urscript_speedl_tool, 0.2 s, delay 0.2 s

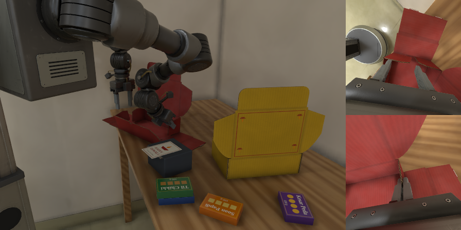R -3 424 1044, 47 72 51, 73 0 -68, 2. L -232 366 1161, 1 100 0, 68 0 73, 62. Base. Camera 475, 0 34 94, 100 0 0

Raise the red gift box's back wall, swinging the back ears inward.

speedl(in_tool([-0.001, 0.000, 0.000, 0.01, 0.04, -0.03]), a=5) # right
rq_move(255) # right
speedl(in_tool([-0.001, 0.078, 0.040, 0.00, 0.00, 0.00]), a=5) # left
rq_move(111) # left
set_base([0.000, 0.000, 0.00])
